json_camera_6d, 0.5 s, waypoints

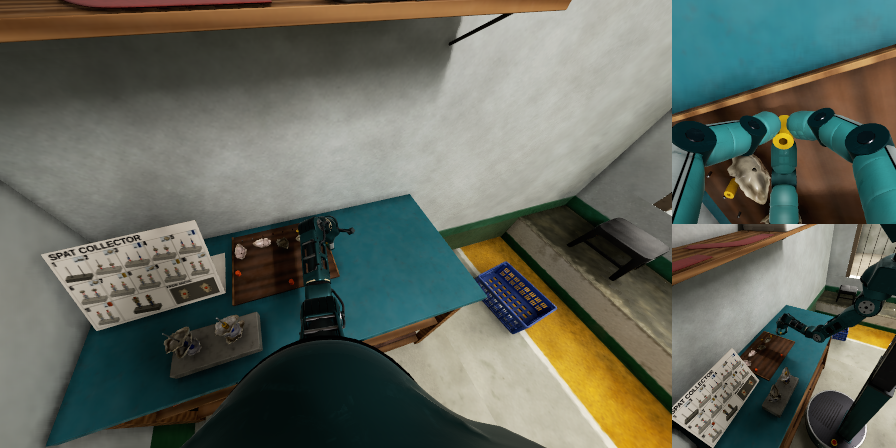R -37 75 916, -1 47 88, -57 72 -39, 7, tips 0 -12 151, 10 6 152, -11 6 152. Base. Camera 826, 0 -64 -77
{"arm": {"position": [-0.037, 0.075, 0.916], "rotation": [0.820, 0.509, -0.262, -0.573, 0.719, -0.394], "gripper": 0.007, "thumb": [0.000, -0.012, 0.151], "index": [0.010, 0.006, 0.152], "middle": [-0.011, 0.006, 0.152]}, "base": [0.000, 0.000, 0.000]}

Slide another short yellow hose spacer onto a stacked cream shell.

{"arm": {"position": [-0.159, 0.111, 0.782], "rotation": [0.936, 0.327, -0.128, -0.345, 0.789, -0.509], "gripper": 0.000, "thumb": [0.000, 0.001, 0.144], "index": [-0.010, -0.005, 0.138], "middle": [0.009, -0.005, 0.138]}, "base": [0.000, 0.000, 0.000]}
